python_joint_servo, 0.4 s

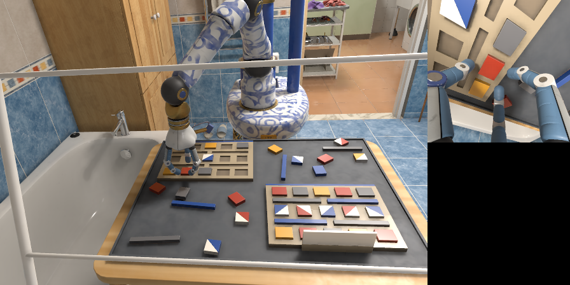R joints 4 39 -31 96 23 51 -44, 499 -224 51, 0 -3 -100, 100 1 0, 48, tips 0 -50 148, 20 12 146, -19 11 146. Torso joints 471. Base. Camera 1232 -4 593, -84 -14 -52, -12 99 -8
arm.servo_j([0.066, 0.674, -0.546, 1.682, 0.401, 0.885, -0.773])
arm.gripper.move(0.048)
arm.move_thumb(0.000, -0.050, 0.148)
arm.move_index(0.020, 0.012, 0.146)
arm.move_middle(-0.019, 0.011, 0.146)
torso.move(0.471)
base.move(0.000, 0.000, 0.000)

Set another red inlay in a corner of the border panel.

arm.servo_j([0.177, 0.871, -0.589, 1.316, 0.491, 1.100, -0.477])
arm.gripper.move(0.054)
arm.move_thumb(0.000, -0.052, 0.146)
arm.move_index(0.022, 0.013, 0.146)
arm.move_middle(-0.022, 0.013, 0.147)
